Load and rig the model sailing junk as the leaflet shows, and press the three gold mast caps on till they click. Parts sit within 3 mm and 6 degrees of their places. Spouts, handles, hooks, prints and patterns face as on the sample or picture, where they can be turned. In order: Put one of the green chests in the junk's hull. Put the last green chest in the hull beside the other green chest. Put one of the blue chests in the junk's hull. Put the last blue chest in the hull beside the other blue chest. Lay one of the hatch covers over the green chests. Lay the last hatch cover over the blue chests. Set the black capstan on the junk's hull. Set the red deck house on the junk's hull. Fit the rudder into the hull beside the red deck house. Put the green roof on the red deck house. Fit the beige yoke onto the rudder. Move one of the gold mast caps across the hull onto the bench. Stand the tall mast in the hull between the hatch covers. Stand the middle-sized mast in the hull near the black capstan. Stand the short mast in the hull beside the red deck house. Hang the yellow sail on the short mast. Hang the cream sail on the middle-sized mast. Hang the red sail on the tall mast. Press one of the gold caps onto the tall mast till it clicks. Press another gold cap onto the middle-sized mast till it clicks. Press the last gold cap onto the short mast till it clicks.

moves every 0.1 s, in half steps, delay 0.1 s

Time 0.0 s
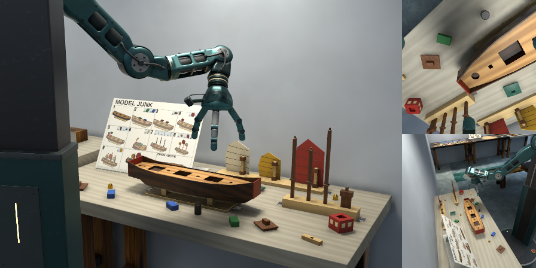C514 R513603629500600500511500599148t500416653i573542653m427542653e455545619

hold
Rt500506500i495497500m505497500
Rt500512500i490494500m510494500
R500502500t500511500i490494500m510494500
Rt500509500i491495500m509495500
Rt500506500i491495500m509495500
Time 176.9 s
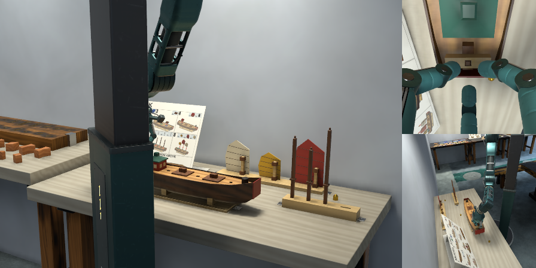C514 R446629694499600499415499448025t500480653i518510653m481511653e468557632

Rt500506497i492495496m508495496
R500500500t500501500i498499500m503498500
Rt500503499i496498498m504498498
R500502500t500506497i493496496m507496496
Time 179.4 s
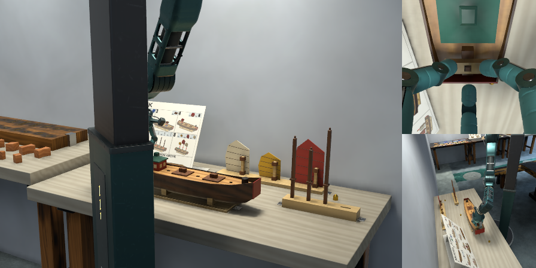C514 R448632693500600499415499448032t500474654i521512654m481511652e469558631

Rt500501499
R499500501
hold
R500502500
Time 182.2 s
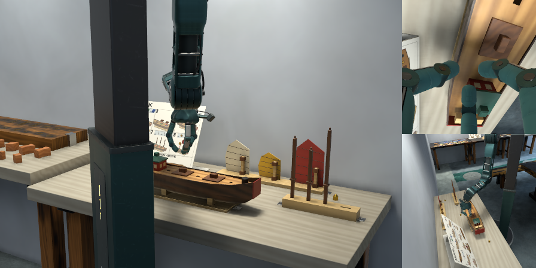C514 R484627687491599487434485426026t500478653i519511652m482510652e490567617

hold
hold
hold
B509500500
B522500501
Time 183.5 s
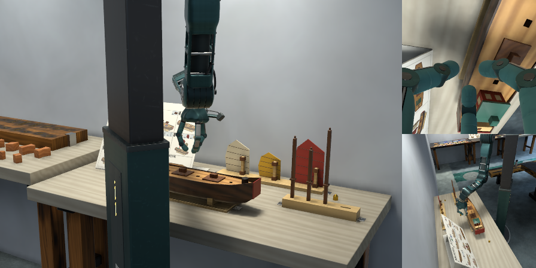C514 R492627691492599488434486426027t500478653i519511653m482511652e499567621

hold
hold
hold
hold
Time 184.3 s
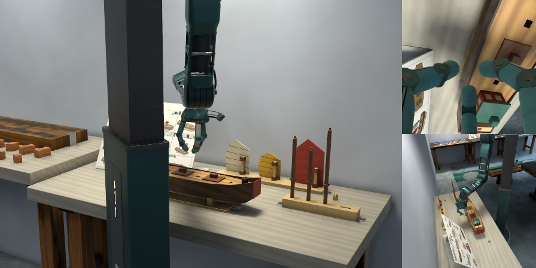C514 R493628691492599488434485426027t500478653i519511653m482511652e499567621

E596500
E575500
hold
hold
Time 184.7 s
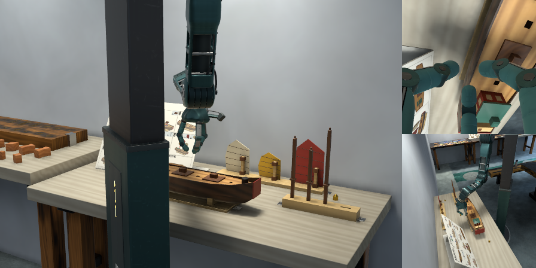C514 R493628691492599488434485426027t500478653i519511653m482511652e499567621

hold
hold
hold
hold
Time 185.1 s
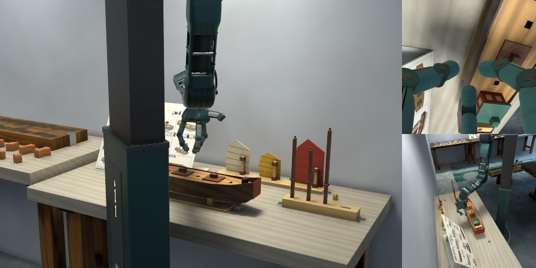C514 R493628692491599487434485426027t500478653i519511653m482511652e499567621

hold
R517510493502498499500
R536522488504494499500
R558536477508490498500
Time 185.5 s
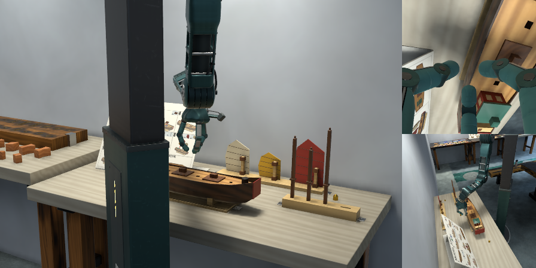C514 R494628691492599488434485426027t500478653i519511653m482511652e500567620

R575546470509486495500
R586554465510482493500
R588556467512482492500
R584556468511482495500
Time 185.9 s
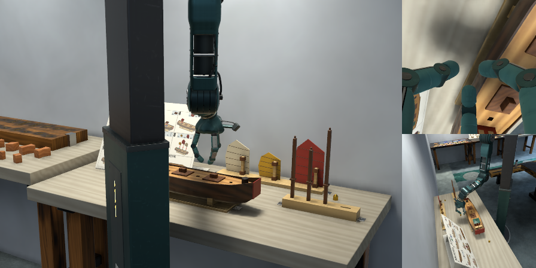C514 R509637686495600493442491419027t500478653i519511653m482511652e503569610

R577554470509484495500
R558544477507490494500
R537534485505494495500
R519518493
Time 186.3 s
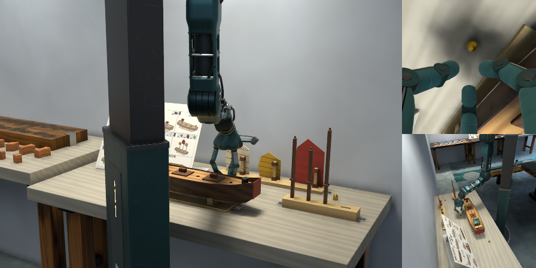C514 R524648680499600499450498413027t500478653i519511653m482511652e504570604

R506506498
hold
hold
R500514500
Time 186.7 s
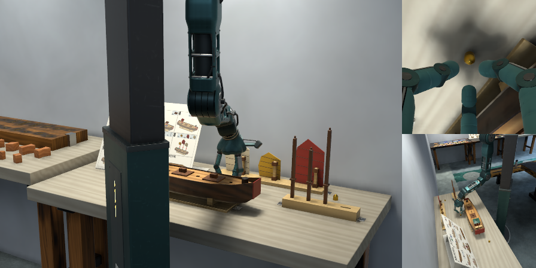C514 R527651679500600500452500412027t500478653i519511653m482511652e504570603

R502528499
R501538498501500502500
R502540499
R500536500
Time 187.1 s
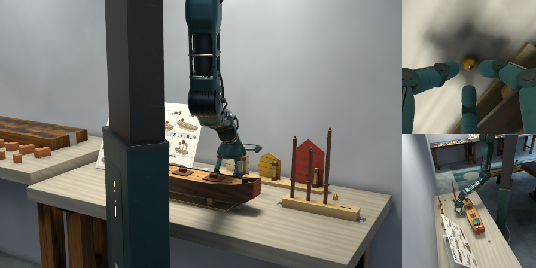C514 R527656679500600500452500412027t500478653i519511653m482511652e505570605

R500526500
hold
R499504498
hold
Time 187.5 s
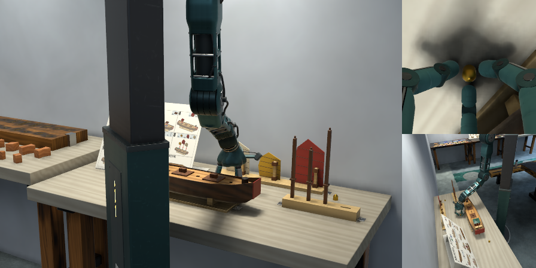C514 R527661679500600500452500412027t500478653i519511653m482511652e505569608

Rt500505500i495497500m503498501
hold
Rt500505500i495497500m504498500
Rt500505500i495497500m505497500
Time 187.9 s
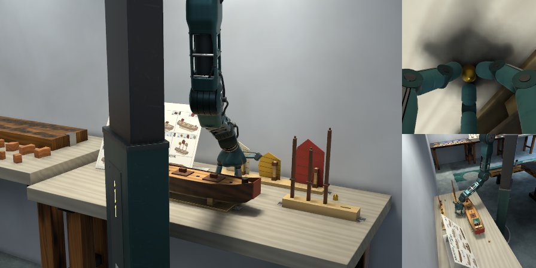C514 R527661679500600500452500412020t500482653i515509653m484509653e505569608

Rt500505500i495497500m505497500
Rt500501500i499499500m505497500
Rt500503499i496498498m503498499
Rt500506497i492495495m507496496
Rt500508496i490494494m508495495
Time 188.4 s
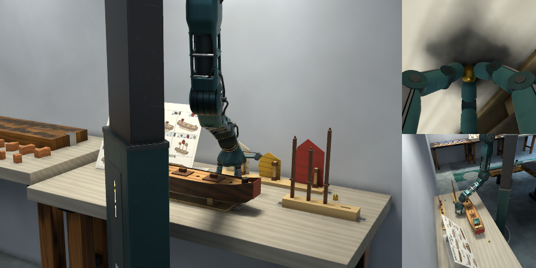C514 R527661679500600500452500412014t500484653i513508654m487507654e505569608

hold
hold
hold
R500480500i491495496
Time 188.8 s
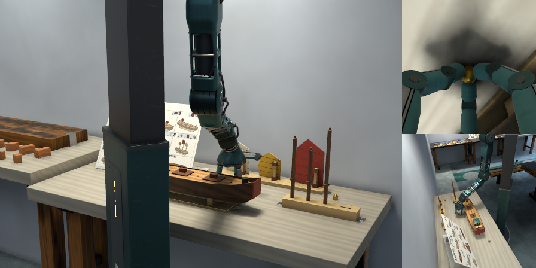C514 R527661679500600500452500412012t500485653i512507653m488507653e505569608

R500456500500504500500
R498428499500508500500
R493410496500510500500
R484398488500514500500
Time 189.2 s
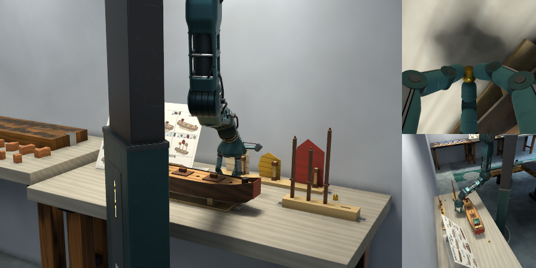C514 R526650679500600500448500414012t500485653i513507653m488507653e504570604

R473400479500516500500t500508496i490493494m509495494
R452414464500516500500t500509496i488493494m510494494
R434438450498516501500i488492493m511494494
R420472439498516501500
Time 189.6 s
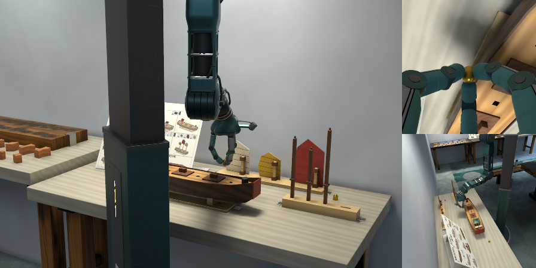C514 R519631673500600501440501420012t500486652i512507653m488507652e503570594

R418502432498518501500
R428520421498518501500
R444526412499518502500
R473528404501518502500
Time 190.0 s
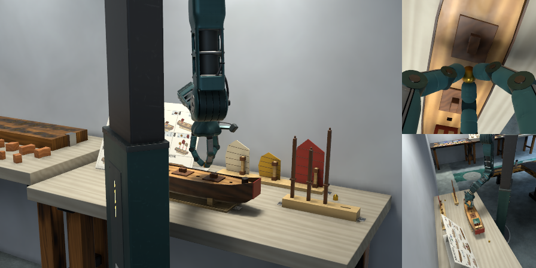C514 R504631658501600500430501428012t500485653i512507653m488507652e507568583

R500528396500518500500
R527528397498516501500t500508496i490493494m509495495
R543528403499516502500t500507497i492494495m507496496
R550538411499516502500i492494495
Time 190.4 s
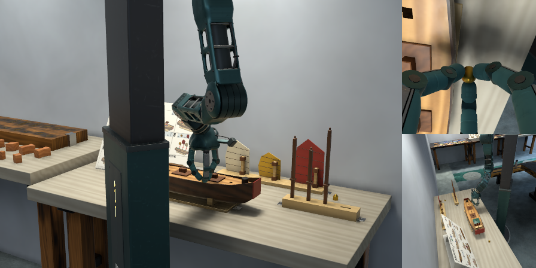C514 R505637637500600500422500438012t500485653i512507653m488507652e517563570

R548550420500516500500i492494495
R538566437500514500500i492494496
R528576452500512500500
R515568473i491494495m508495496
